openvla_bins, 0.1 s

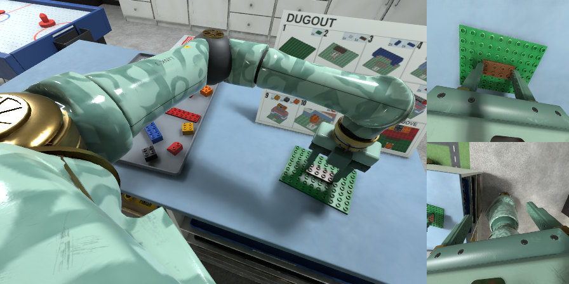R 360 244 -5, 0 63 78, 2 78 -63, 110. L 264 68 476, 1 62 78, 84 42 -34, 57. Base. Head 50 51. Camera 445, 0 -63 -78

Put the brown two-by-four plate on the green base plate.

128 128 128 128 128 128 255 128 129 129 128 128 128 107 128 128 128 128 128
